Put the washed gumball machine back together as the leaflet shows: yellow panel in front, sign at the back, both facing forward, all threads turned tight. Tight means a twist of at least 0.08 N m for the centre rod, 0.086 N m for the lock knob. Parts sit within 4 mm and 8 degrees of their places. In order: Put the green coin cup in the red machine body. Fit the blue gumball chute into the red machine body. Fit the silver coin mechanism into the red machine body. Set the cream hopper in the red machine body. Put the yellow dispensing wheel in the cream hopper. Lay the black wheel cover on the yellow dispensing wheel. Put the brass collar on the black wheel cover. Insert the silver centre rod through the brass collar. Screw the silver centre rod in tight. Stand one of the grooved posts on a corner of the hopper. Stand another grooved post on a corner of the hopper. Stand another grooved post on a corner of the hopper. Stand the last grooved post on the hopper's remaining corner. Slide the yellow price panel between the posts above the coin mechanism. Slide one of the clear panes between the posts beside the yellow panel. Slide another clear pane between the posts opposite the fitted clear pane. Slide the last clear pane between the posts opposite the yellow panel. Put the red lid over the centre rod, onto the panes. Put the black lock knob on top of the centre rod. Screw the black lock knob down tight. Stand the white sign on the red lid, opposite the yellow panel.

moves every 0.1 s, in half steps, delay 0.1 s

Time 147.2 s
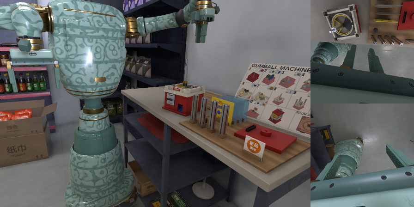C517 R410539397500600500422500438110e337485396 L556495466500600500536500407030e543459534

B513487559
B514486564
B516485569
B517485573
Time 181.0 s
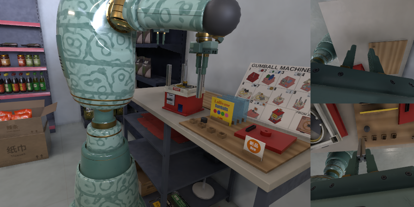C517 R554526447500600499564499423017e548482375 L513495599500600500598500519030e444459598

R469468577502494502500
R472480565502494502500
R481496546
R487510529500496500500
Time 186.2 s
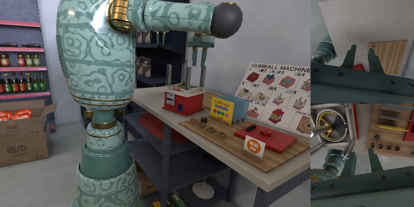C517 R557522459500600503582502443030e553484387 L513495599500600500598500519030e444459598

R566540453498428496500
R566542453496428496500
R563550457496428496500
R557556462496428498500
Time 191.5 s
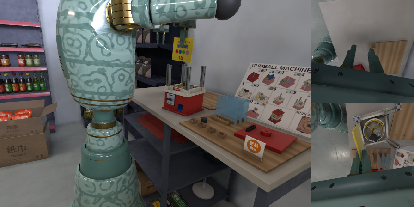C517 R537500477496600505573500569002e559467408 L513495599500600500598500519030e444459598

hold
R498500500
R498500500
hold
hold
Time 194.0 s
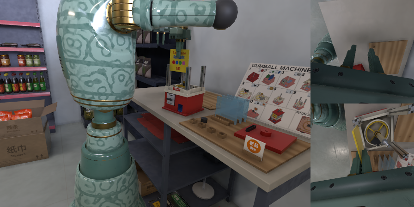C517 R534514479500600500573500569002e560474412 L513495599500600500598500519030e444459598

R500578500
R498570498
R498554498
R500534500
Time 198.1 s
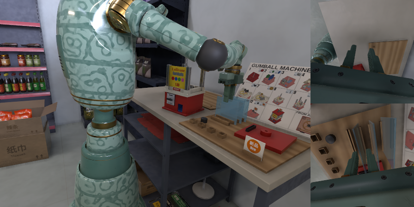C517 R589559448499600500585501552020e547507389 L513495599500600500598500519030e444459598

R500522500
hold
R498502500
hold
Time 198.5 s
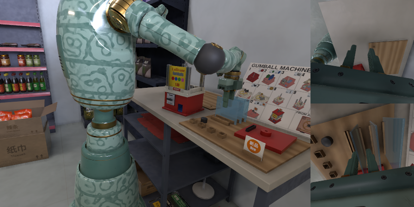C517 R589565448499600500585501552020e546509390 L513495599500600500598500519030e444459598

hold
R500498500500500500480
hold
hold
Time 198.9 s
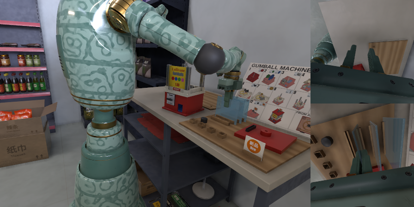C517 R589565448499600500585501552002e546509389 L513495599500600500598500519030e444459598

hold
R500496500
R500478500
R498456500
R500430500504500496500e506476487
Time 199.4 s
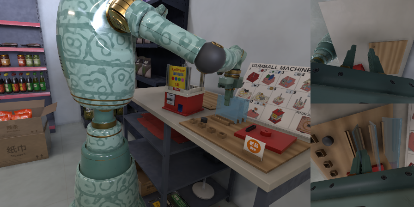C517 R589562448499600500585501552002e547508389 L513495599500600500598500519030e444459598

R500410500509500495500
R500396502513504493500
R502390504513510493500
R499386506512520497500
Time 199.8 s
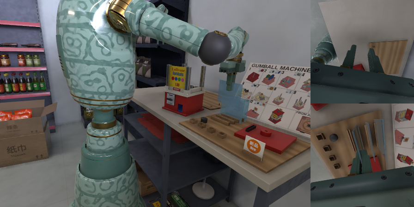C517 R590542448504600507586493550002e548501385 L513495599500600500598500519030e444459598

R493388511514532500500
R477392522512538503500
R462400534509538507500
R448418552509538509500
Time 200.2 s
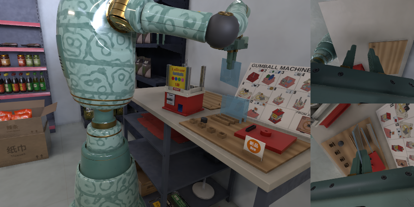C517 R587519452507599514595490528002e551489383 L513495599500600500598500519030e444459598

R434434565509540511500
R426444570507540513500
R423450572504538515500
R423454574502538514500
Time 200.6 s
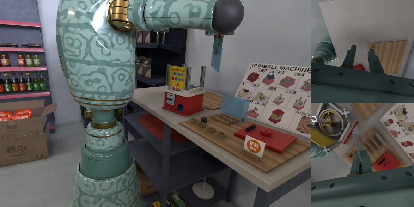C517 R573506465504598517600496500002e555479388 L513495599500600500598500519030e444459598

R421454575503538512500e519456563
R421454573503538512500
R421454571501538512500
R423454572497538510500
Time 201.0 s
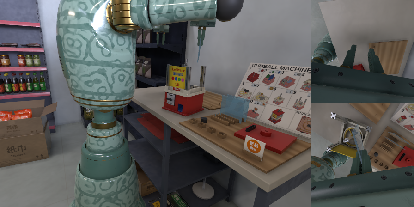C517 R557496480500599517596505472002e558469401 L513495599500600500598500519030e444460598

R421458571493538507500
R421474571491538505500
R428496566490538503500
R446530548488536499500e489482575
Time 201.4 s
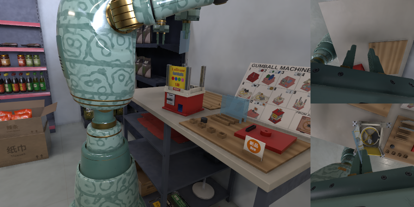C517 R540490495500599511584506446002e557454418 L513495599500600500598500519030e444459598

R469556529490532497500e496508556
R486560513494524499500e501516526
R496544502498516500500e503516510
R498522498e502508502
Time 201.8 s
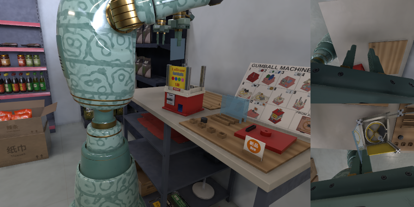C517 R534500501503600504570500429002e556452430 L513495599500600500598500519030e444459598

R498506500500502500500e502506500
Re500500500
hold
R500500498
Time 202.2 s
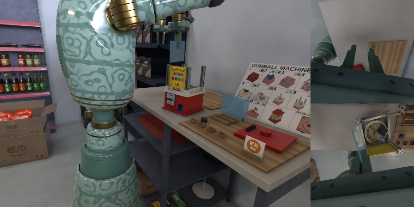C517 R534502501503600503569500428002e556453430 L513495599500600500598500519030e444459598

hold
R500504498
R502508498
R502510498
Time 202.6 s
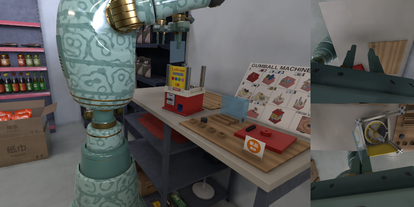C517 R534503501503600503569500428002e556454430 L513495599500600500598500519030e444459598

R500510498498500500500
R500510498
R498506500
R496504498
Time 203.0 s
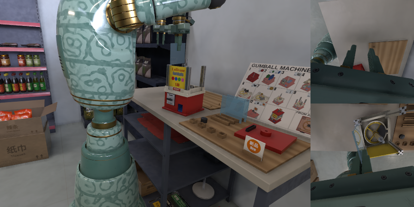C517 R535505500503600502569500428002e556455430 L513495599500600500598500519030e444459598

R498504498500500502500
R500506500498500504500
R502506502495500506500
R502508502
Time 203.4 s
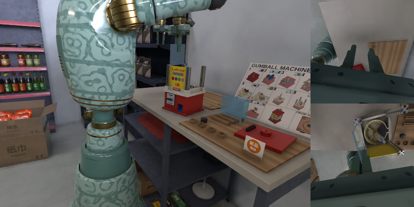C517 R535506500501600501569500428002e557456430 L513495599500600500598500519030e444459598

R502510500498500502500
R502508500498500502500
R500504500
hold
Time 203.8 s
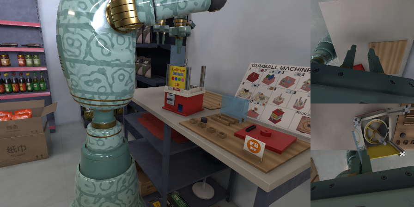C517 R535508501499600499569500428002e557457431 L513495599500600500598500519030e444459598

hold
R500518500
R500542500500500502500
R500564498e508550503
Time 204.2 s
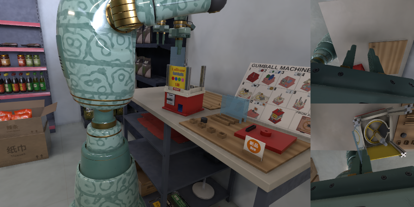C517 R535511501499600499569500428002e557458432 L513495599500600500598500519030e444459598

R500576498e508562501
R500578498
R498570500
R498552500
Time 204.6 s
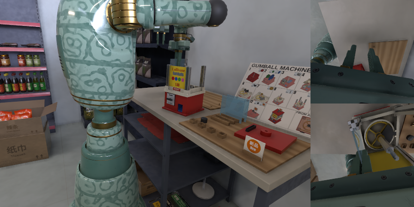C517 R535527501498600499569501428002e558470432 L513495599500600500598500519030e444459598

R500534498
R500518498
hold
hold
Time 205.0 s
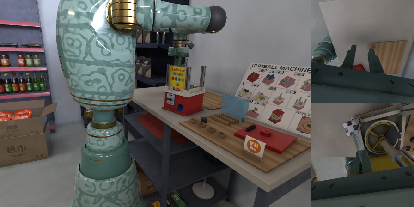C517 R535533501499600500569501428002e559475432 L513495599500600500598500519030e444459598

hold
R500500500500500500500
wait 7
R500500500500500500514
hold
hold
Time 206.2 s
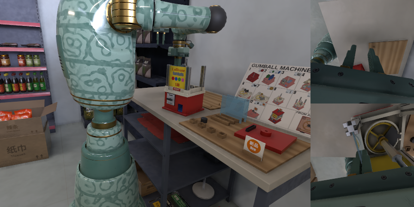C517 R535533501499600500569501428013e559475432 L513495599500600500598500519030e444459598

R498486498
R498466498498500500500
R500442498498496500500
R500422500500490500500
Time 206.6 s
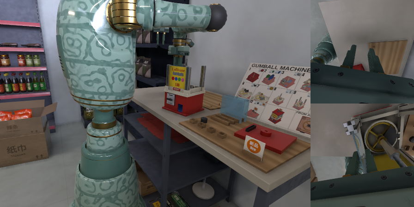C517 R535530501499600499569500428016e559473432 L513495599500600500598500519030e444459598

R515412494500480500500
R538414484500470500500
R563440475500464500500e504490466
R584478467500462500500
